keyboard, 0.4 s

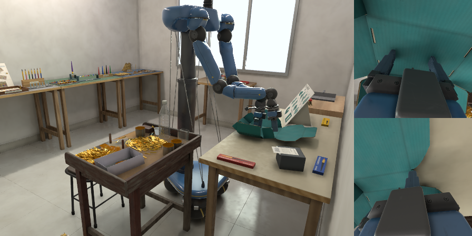R 617 519 1425, 21 97 -13, -52 0 -85, 0. L 573 581 1617, 0 100 0, -55 0 -84, 90. Base. Camera 596, 1 30 95, 100 -2 0

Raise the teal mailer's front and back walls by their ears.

R> a36 r15 w25 k1 l1
